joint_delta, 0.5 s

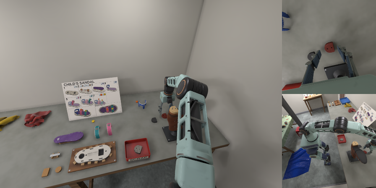R joints 29 71 20 53 -22 59 -10, 653 -224 58, 0 1 -100, 0 -100 -1, 68. Torso joints 413. Base. Camera 4 116 782, 77 -17 -61, -22 -98 0

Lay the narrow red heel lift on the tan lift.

R498518496494499486500500 B500500500
